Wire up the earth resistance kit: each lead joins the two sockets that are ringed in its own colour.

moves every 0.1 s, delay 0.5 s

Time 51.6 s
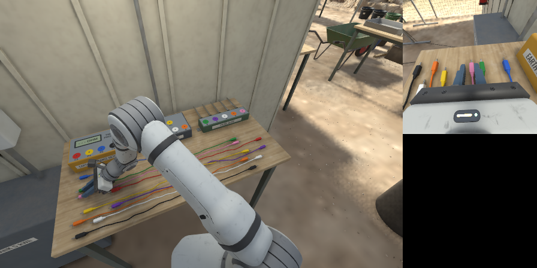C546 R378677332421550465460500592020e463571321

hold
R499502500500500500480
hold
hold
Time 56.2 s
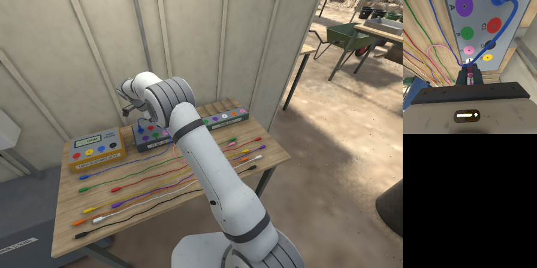C546 R453655412541590518459500591012e481565334

hold
R501505500
R501510500
R502511501
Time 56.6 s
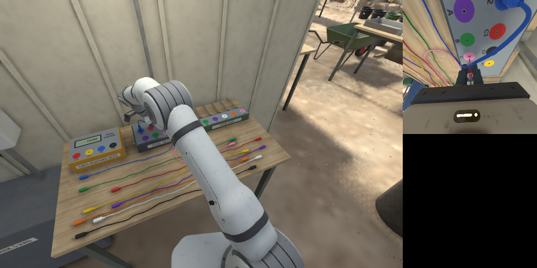C546 R453658412541589518460500592012e480566335

R503506502
R503503501
R502504500
R500505499
R499506499499500501500
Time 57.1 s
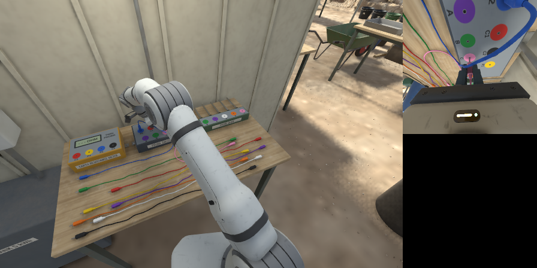C546 R453661412541589518460500592012e480568335

R498504499
hold
hold
R499507499
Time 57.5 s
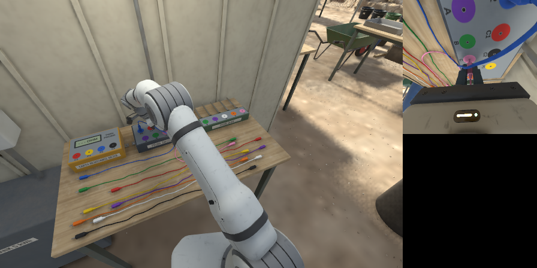C546 R454663412541589518460500592012e480568336

R500511500
R500515500
R500518500
R500522500
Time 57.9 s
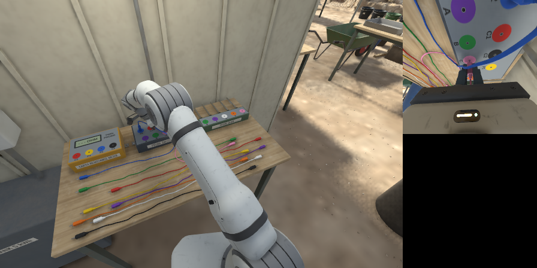C546 R454663412541589518460500592012e480569336

R500524500
R501522500498500501500
R501512500
R502508500
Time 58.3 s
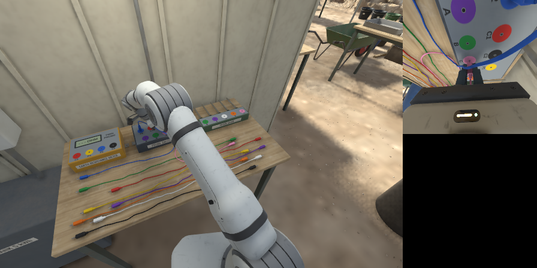C546 R454664413541589519460499592012e479569337

R502503500
R502499500
R501496500
hold
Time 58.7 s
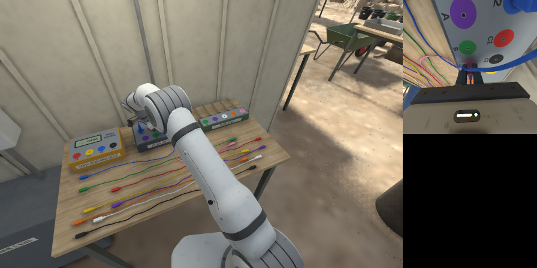C546 R453667413542589519460500591012e479571338

hold
R501496500501500500512
hold
R501496500500500499500
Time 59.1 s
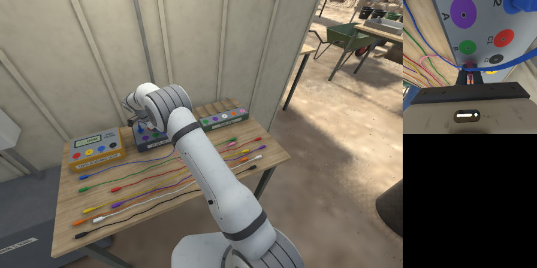C547 R454666412541590518460500592012e480570336

hold
R500500500
R499495499
R497488498
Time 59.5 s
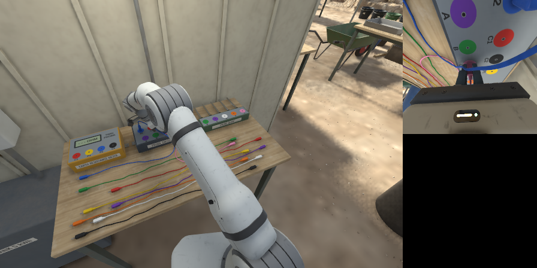C547 R454666412540590518460500592013e480569336

R494476497
R491464496500500501500
R489453495499500504500
R487450494497500507500
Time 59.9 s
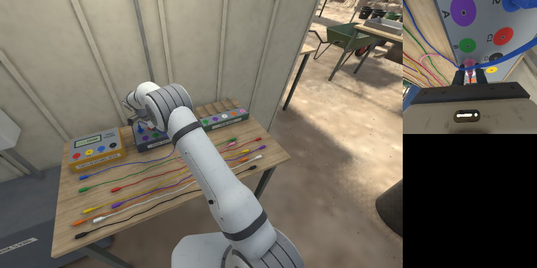C546 R454665412541590517460501592024e480569336

R485449491495500511500
R482452486493500515500
R476458477492500517500
R471467469492500518500
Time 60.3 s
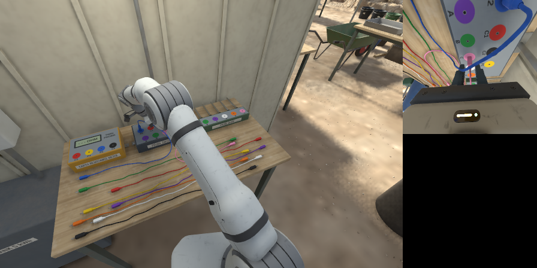C546 R451654411540590517460500592024e481563333

R466480461492500518500
R465490456492500518500
R465499454492500518500
R466504453492500519500
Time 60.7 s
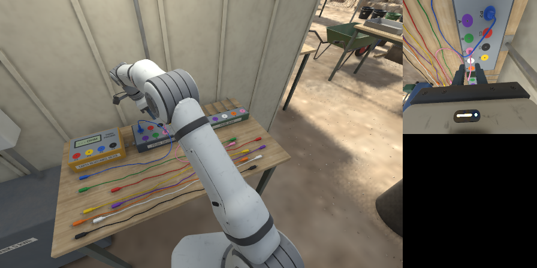C546 R444633406523597510460500592024e486553328

R466507452491500519500
R466507453491501518500
R466507453492501518500
R466508453492500519500
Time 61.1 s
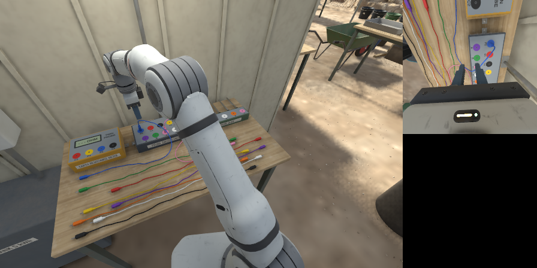C546 R430626390498600499459500591024e489544320

R467510454492500519500
R468516456492500518500
R471524461492500518500
R475533466492500518500
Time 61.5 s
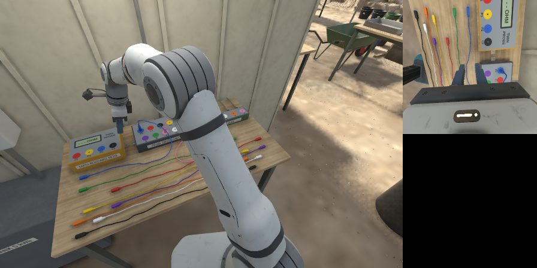C546 R416628370472595488460500592024e491538312

R482542476492500517500
R488549484492500517500
R493552492492500517500
R496552497493500516500
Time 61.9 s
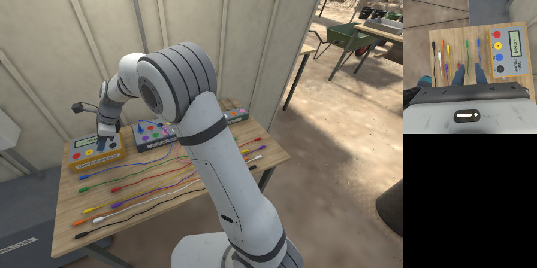C546 R402633351448583478460500592024e489537309

R498548499495500512500
R499541499497500508500
R499528499498500505500
R499517500
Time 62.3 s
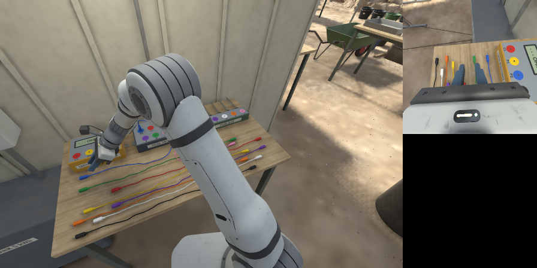C546 R395650342430564469460500592024e481548317

R500507500
hold
hold
hold
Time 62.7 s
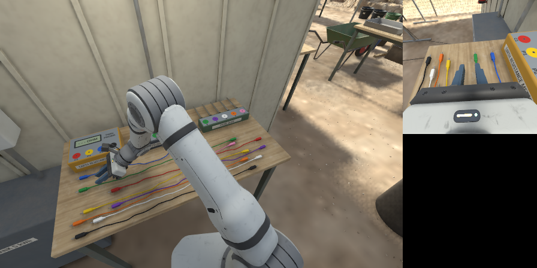C546 R394669341421550465460500592024e475562327

R492502498
R482504497
R468508495500501499500
R460509494
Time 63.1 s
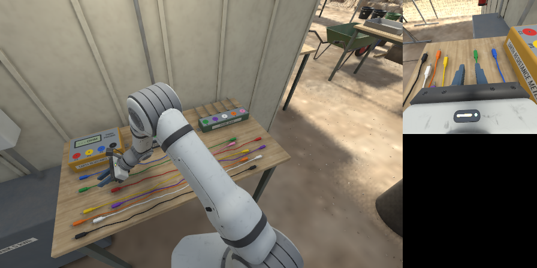C546 R394672342420549465460500592024e474564327

R462510494501501500500
R470511495
R481513496
R489515497
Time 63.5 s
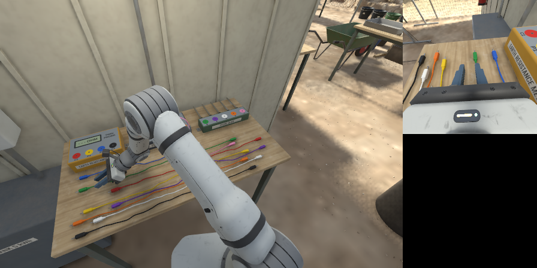C546 R387674340421550465460500592024e470567326

R495512499
R498508499
R499504499
hold
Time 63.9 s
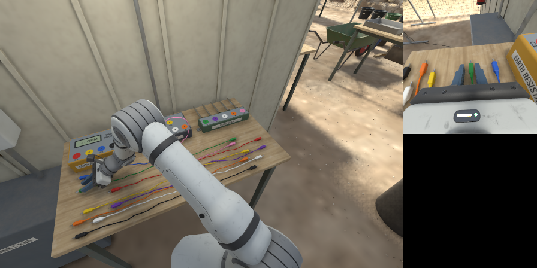C546 R374679338420550466461500592024e463574323

hold
R499504499500500499476
hold
hold
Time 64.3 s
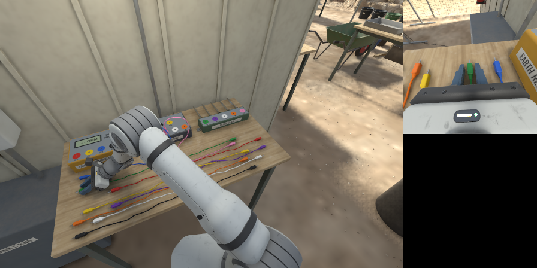C546 R372682338420550466461500592024e461577324

hold
hold
hold
R499501501
R499496501
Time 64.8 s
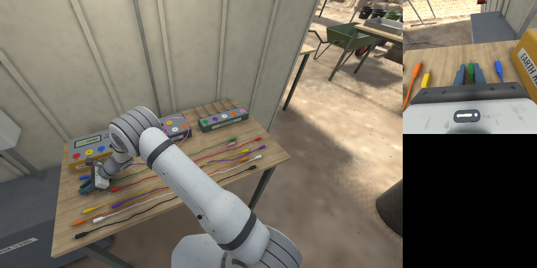C546 R372682338420550466460500592013e461577324

R499484501501501499500
R500468500
R500456499502500496500
R499451500504500491500
R500449501506500487500
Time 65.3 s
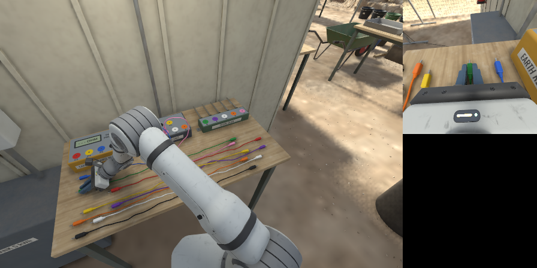C546 R373681338420550466461500592012e462577323

R503448503506500485500
R509451509506500484500
R516454516507500484500
R524462524507500483500
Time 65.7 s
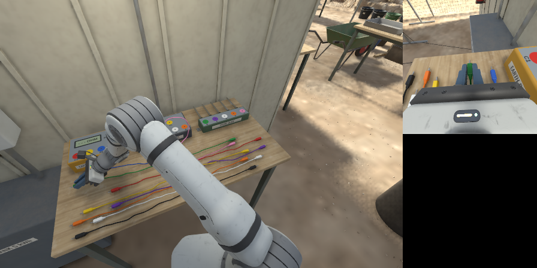C547 R372665338424556468461500592012e466563318

R532471532507500483500
R537482537507500483500
R539489540507499482500
R540492540508499482500
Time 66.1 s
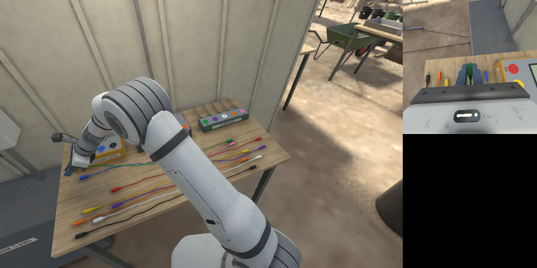C546 R376645341438574474461500592012e474549311

R541493541508500482500
R542493541508500482500
R542493541507500482500
R542494541507500482500
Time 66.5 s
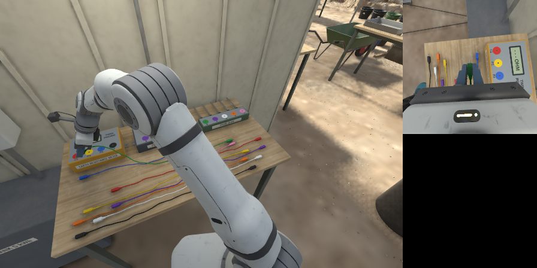C546 R390636356458589483461499592012e479545312

R542494540507500482500
R542494540507500482500
R541494541507499482500
R542497541508499481500
